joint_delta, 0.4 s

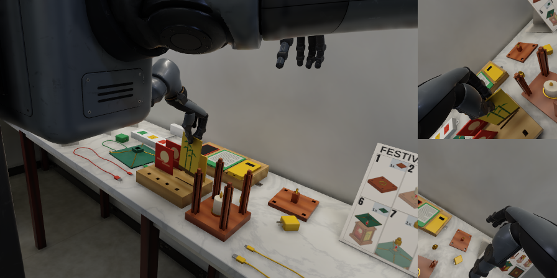R joints 62 87 -38 117 -106 84 -122, 516 -222 470, 0 0 -100, 98 -21 0, 96, tips 17 -13 122, 29 106 123, 6 107 125, -18 107 121. L joints 39 48 -68 121 18 -69 66, 498 31 202, 1 0 -100, -94 33 0, 0, tips 17 -37 123, 24 -53 125, 6 -52 124, -13 -41 59. Torso joints 807. Base. Camera -208 -432 537, 81 47 -36, 53 -84 10

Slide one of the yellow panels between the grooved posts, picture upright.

R370715509553556359534500 L566511508534621554351500t501486495i500506497m500507496r500499498
